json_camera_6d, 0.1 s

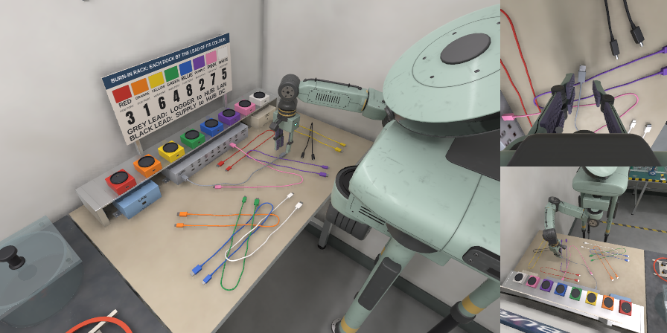R 130 -79 1090, 0 74 67, 74 45 -50, 31. Base. Camera 1582, -1 -74 -67
{"arm": {"position": [0.130, -0.079, 1.090], "rotation": [0.671, -0.496, 0.551, 0.742, 0.448, -0.500], "gripper": 0.031}, "base": [0.000, 0.000, 0.000]}

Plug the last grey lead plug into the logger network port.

{"arm": {"position": [0.132, -0.071, 1.099], "rotation": [0.673, -0.497, 0.548, 0.739, 0.449, -0.502], "gripper": 0.031}, "base": [0.000, 0.000, 0.000]}
